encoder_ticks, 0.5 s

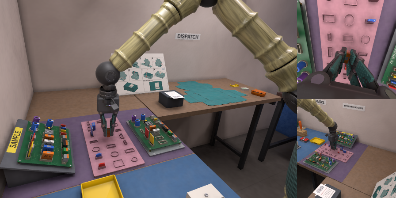R joints 136 21 15 98 -37 -46 -78, 783 -277 51, 1 0 -100, 98 21 1, 12. Torso joints 539. Base. Camera 651 370 448, -3 -93 -37, -100 1 6
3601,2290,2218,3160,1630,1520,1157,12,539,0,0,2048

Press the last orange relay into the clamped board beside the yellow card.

3679,2257,2165,3248,1691,1554,1332,0,539,0,0,2048
